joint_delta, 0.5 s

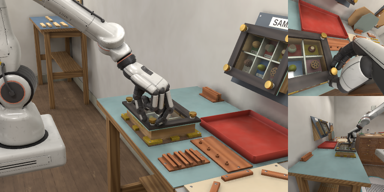R joints 14 -15 141 -47 30 50, 468 -143 92, 0 -1 -100, 76 -64 0, 32, tips 21 40 177, 34 93 178, 9 93 178, -14 57 94, -30 56 85. Torso joints 469. Base. Camera 14 -1145 555, 37 87 -33, 92 -39 1

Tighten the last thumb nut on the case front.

R495505500482505527487t500510500i500491500m500495500r500500500l500500500 B500500500
